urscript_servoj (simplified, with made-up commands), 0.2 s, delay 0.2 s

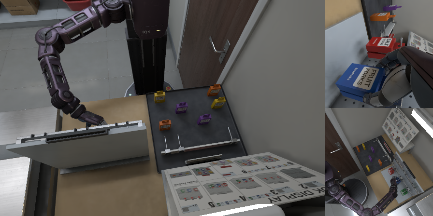R joints 82 69 -93 82 132 -38 -114, 575 -318 1008, 67 -3 -74, 4 100 0, 49, tips 13 9 105, 18 71 105, 3 71 105, -10 64 102, -23 65 92. Torso joints 713. Base. Camera 881 -136 1768, -44 13 -89, 21 98 4
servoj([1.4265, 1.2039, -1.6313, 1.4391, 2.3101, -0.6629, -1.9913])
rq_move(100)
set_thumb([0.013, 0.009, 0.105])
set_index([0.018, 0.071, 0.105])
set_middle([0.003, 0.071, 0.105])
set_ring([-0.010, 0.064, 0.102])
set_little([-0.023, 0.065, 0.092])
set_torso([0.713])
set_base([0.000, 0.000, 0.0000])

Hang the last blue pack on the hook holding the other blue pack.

servoj([1.4274, 1.2040, -1.6317, 1.4399, 2.3091, -0.6624, -1.9899])
rq_move(55)
set_thumb([0.013, 0.000, 0.105])
set_index([0.018, 0.079, 0.105])
set_middle([0.003, 0.079, 0.105])
set_ring([-0.010, 0.077, 0.102])
set_little([-0.023, 0.078, 0.091])
set_base([0.000, 0.000, 0.0001])
